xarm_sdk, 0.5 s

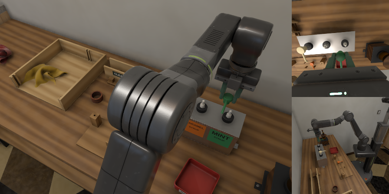R 688 94 258, 0 0 -100, 32 -95 0, 29. Camera 184 -73 805, 44 48 -76, 73 -68 -1
arm.set_servo_cartesian([687.5, 94.5, 257.6, -179.9, 0.3, 18.9])
arm.set_gripper_position(225)

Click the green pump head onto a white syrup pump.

arm.set_servo_cartesian([707.5, 75.5, 228.3, -180.1, 0.1, 18.9])
arm.set_gripper_position(154)
